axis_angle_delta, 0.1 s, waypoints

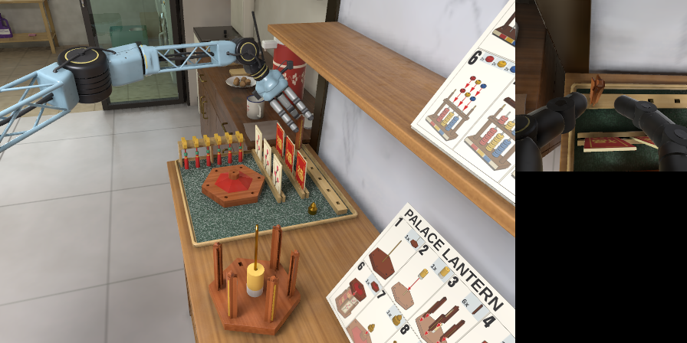R 1122 -46 965, 52 -37 -77, -51 -85 7, 30, tips 0 -28 175, 30 124 157, 0 25 178, -30 124 157. Base. Camera 174 -806 1533, 59 57 -57, 71 -70 3

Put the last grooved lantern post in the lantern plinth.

position: 0.1 -0.2 -0.1; rotation: 0.28 -0.58 0.76 0.6; gripper: 3.0; thumb: 0.0 -0.1 0.0; index: 0.0 0.0 0.0; middle: 0.0 0.0 0.0; ring: 0.0 -0.1 0.1
base: 0.0 0.0 0.0
